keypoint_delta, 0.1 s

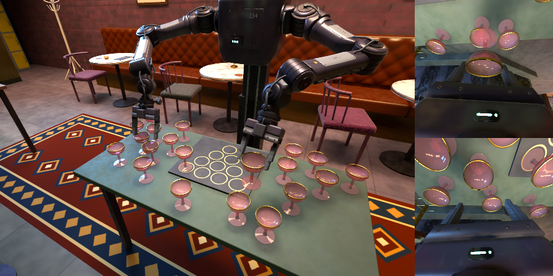R -285 482 806, -12 94 -32, 94 0 -34, 97. L 132 413 519, -33 85 -41, 79 0 -62, 79. Base. Camera 1399, -1 53 85, 100 2 0

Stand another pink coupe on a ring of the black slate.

R462502509499498494501498499 L472504537471500508503500514 B500500500
